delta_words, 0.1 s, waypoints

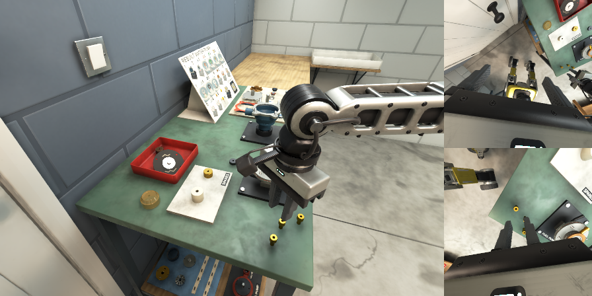R 115 335 262, 0 100 1, -51 -1 86, 25. L -267 2 163, 0 100 0, 91 0 42, 110. Base. Head -25 36. Camera 459, 0 59 81, 100 0 0

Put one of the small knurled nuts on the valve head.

R down 50 near 5 tipnear 1 ccw 2 L right 0 B499500500 E502498
